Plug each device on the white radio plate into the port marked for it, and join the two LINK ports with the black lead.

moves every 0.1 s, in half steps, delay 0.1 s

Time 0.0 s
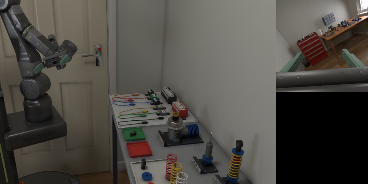C523 R410587509489507401407534512110e347528580

hold
B500497499
B501490496
R502500499 B501480493
B502469490
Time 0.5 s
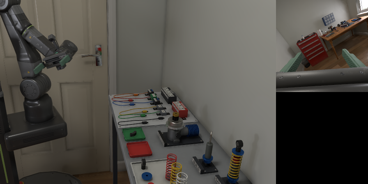C523 R411587506489507401407534513110e348528579

B502460487
B503452484
B503446481
B503440479
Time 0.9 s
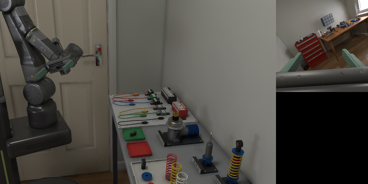C523 R420587485484507402408534518110e361528560

B503437478
B503435478
B503434477
B503434477
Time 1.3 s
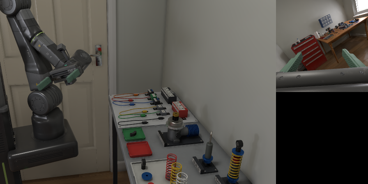C523 R430587456477507403409534524110e376528535

B504437479
B504442480
B503448482
B502454484
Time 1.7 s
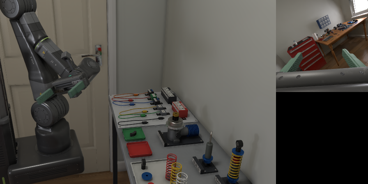C523 R437587432471507405411534530110e386528517

B502462487
B502471490
B501481494
B500491497
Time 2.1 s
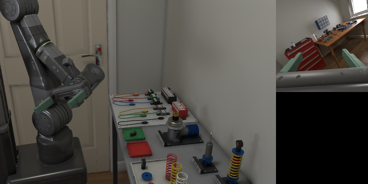C523 R440587415468507406412534533110e394528500

hold
hold
hold
hold
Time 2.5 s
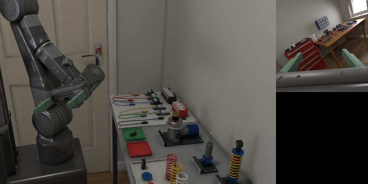C523 R440587416467507406412534533110e394528499

hold
E512500
E538499
E572499
E600499
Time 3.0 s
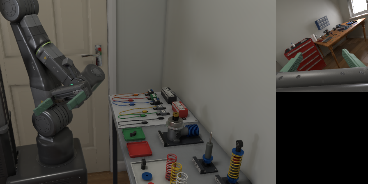C523 R440587415467507406412534533110e394528499

E613499
E608498
E584498
hold
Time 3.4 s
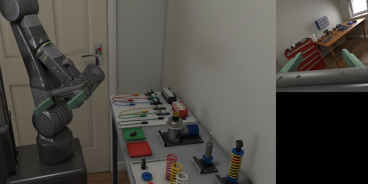C523 R440587415467507406412534533110e394528499

hold
hold
hold
hold
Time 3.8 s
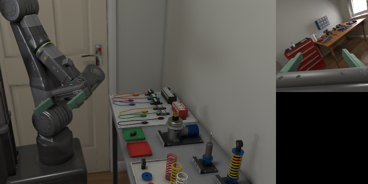C523 R440587415467507406412534533110e394528499

hold
hold
R537506504504490501500
R577514508506480503494
R605518516509472505500
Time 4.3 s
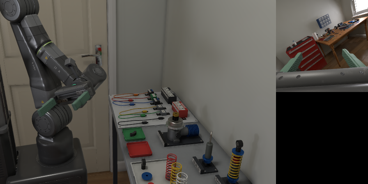C523 R445588416472509404410533529110e395528498

R620522526512468505486
R623522537512466505500
R622522547510466507491
R617522559510466507500
